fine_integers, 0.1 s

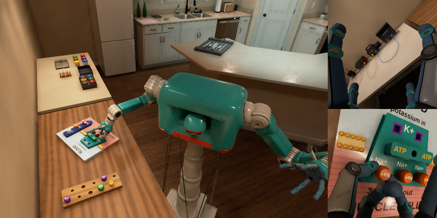R 166 -598 913, 39 -35 -85, -69 -72 -2, 20, tips 0 -17 124, 94 0 110, 0 17 124, 17 0 79. L 289 462 1253, 75 -65 -14, -66 -75 -3, 126, tips 0 73 123, 73 0 123, 0 -73 123, -73 0 123. Base. Camera 962 237 1904, -74 -35 -57, -45 89 3
16586,-59783,91342,26475,-10795,7591,2010,0,-1658,12416,9426,0,10981,0,1693,12360,1726,0,7927,28911,46180,125300,19472,-7587,17091,12610,0,7272,12312,7280,0,12308,0,-7281,12308,-7280,0,12308,0,0,0

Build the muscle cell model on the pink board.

16588,-59782,91341,26472,-10796,7589,552,0,-1384,12344,9431,0,10975,0,1224,12164,1721,0,8015,28930,46180,125297,19481,-7584,17078,12610,0,7274,12311,7282,0,12307,0,-7282,12307,-7282,0,12307,12,-1,0
